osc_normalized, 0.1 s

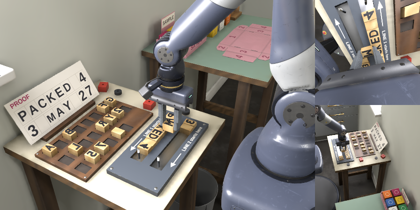R 365 36 60, 1 0 -100, 100 -1 1, 33. Base. Camera 37 655 607, 42 -71 -57, -86 -50 -1

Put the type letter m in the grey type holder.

[-0.050, -0.039, -0.017, 0.000, 0.000, 0.000, 0.58, 0.000, 0.000, 0.000]
